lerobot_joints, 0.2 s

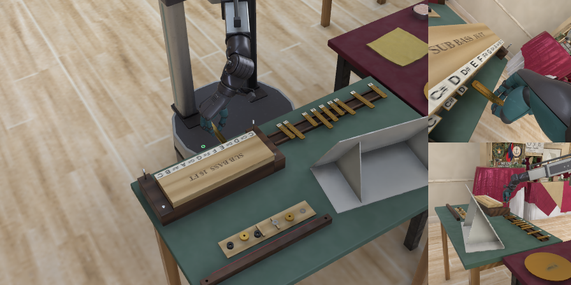R joints 28 73 109 -38 -60 77, 562 -376 73, 0 0 -100, 1 -100 0, 13, tips 15 33 121, 24 62 123, 6 61 123, -8 29 64, -17 31 57. Torso joints 696. Base. Camera 1743 -938 1334, -64 30 -71, 48 87 -7
{"j1.pos": 28.0, "j2.pos": 72.9, "j3.pos": 108.6, "j4.pos": -38.1, "j5.pos": -59.5, "j6.pos": 77.3, "grip.pos": 14, "thumb_x.pos": 15.4, "thumb_y.pos": 33.3, "thumb_z.pos": 121.4, "index_x.pos": 23.6, "index_y.pos": 62.0, "index_z.pos": 122.6, "middle_x.pos": 6.2, "middle_y.pos": 61.4, "middle_z.pos": 122.7, "ring_x.pos": -7.5, "ring_y.pos": 29.1, "ring_z.pos": 63.7, "little_x.pos": -17.2, "little_y.pos": 31.1, "little_z.pos": 56.6, "t1.pos": 696.0, "forward.pos": 0.0, "left.pos": 0.0, "turn_left.pos": 0.0}

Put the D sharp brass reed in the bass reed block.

{"j1.pos": 28.0, "j2.pos": 73.0, "j3.pos": 108.7, "j4.pos": -38.1, "j5.pos": -59.6, "j6.pos": 77.3, "grip.pos": 0, "thumb_x.pos": 15.6, "thumb_y.pos": 46.4, "thumb_z.pos": 117.2, "index_x.pos": 22.7, "index_y.pos": 55.9, "index_z.pos": 121.1, "middle_x.pos": 6.2, "middle_y.pos": 53.8, "middle_z.pos": 119.8, "ring_x.pos": -7.7, "ring_y.pos": 29.3, "ring_z.pos": 62.3, "little_x.pos": -16.8, "little_y.pos": 31.2, "little_z.pos": 57.4, "t1.pos": 696.0, "forward.pos": 0.0, "left.pos": 0.0, "turn_left.pos": 0.0}
